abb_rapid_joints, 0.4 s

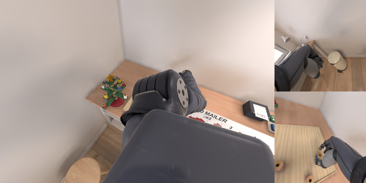R joints -38 31 71 52 85 -54 -48, 38 -745 78, 16 14 -98, 67 -75 0, 22, tips 15 21 124, 16 73 126, 6 44 74, -10 40 66, -21 39 59. L joints 9 79 -75 121 -28 -64 125, 337 410 119, 23 12 -97, -88 -41 -26, 0, tips 21 -44 80, 18 -48 125, 6 -43 74, -10 -40 66, -22 -39 60. Torso joints 881. Base. Head -71 52. Camera 74 -72 785, 20 -58 -79, -95 -32 0
T_ROB_R: MoveAbsJ [-38.1,30.7,71.3,52.5,84.7,-54.0,-47.6], vmax, fine, tool0;
T_ROB_R: g_MoveTo 22.0;
T_ROB_R: Set_thumb [15.1,21.1,124.3];
T_ROB_R: Set_index [15.5,72.6,125.7];
T_ROB_R: Set_middle [6.2,43.5,74.1];
T_ROB_R: Set_ring [-9.8,39.7,65.5];
T_ROB_R: Set_little [-21.2,38.8,59.4];
T_ROB_L: MoveAbsJ [8.8,79.4,-74.8,120.7,-27.5,-64.4,124.8], vmax, fine, tool0;
T_ROB_L: g_MoveTo 0.0;
T_ROB_L: Set_thumb [21.4,-44.2,80.4];
T_ROB_L: Set_index [17.7,-47.8,124.6];
T_ROB_L: Set_middle [6.4,-43.4,74.3];
T_ROB_L: Set_ring [-10.1,-40.1,66.5];
T_ROB_L: Set_little [-22.4,-38.8,59.8];
Set_torso [880.8];
Set_base [0.0,0.0,0.0];
Set_head [-71.0,52.1];

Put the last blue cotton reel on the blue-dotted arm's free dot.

T_ROB_R: MoveAbsJ [-36.5,32.6,71.7,46.8,85.9,-54.4,-52.7], vmax, fine, tool0;
T_ROB_R: g_MoveTo 21.9;
T_ROB_R: Set_thumb [15.0,21.2,124.3];
T_ROB_R: Set_index [15.5,72.7,125.7];
T_ROB_R: Set_middle [6.2,43.7,73.9];
T_ROB_R: Set_ring [-9.8,40.0,64.7];
T_ROB_R: Set_little [-20.5,39.0,58.6];
T_ROB_L: MoveAbsJ [8.8,79.3,-74.8,120.7,-27.5,-64.5,124.7], vmax, fine, tool0;
T_ROB_L: Set_thumb [22.2,-44.8,80.8];
T_ROB_L: Set_index [16.8,-47.9,125.0];
T_ROB_L: Set_middle [6.1,-43.1,75.0];
T_ROB_L: Set_ring [-10.0,-40.1,66.4];
T_ROB_L: Set_little [-22.4,-38.8,59.7];
